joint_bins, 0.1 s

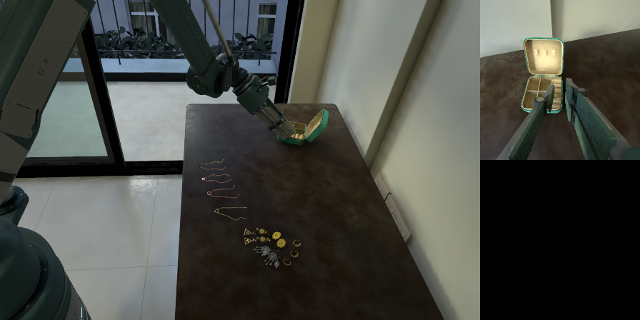R joints -54 48 148 -47 78 -101, 733 602 59, 71 -25 -66, -33 -94 0, 26. Torso joints 131. Camera 451 -362 806, 9 73 -68, 100 -8 5

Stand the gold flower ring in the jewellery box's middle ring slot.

124 136 136 106 129 135 41 128
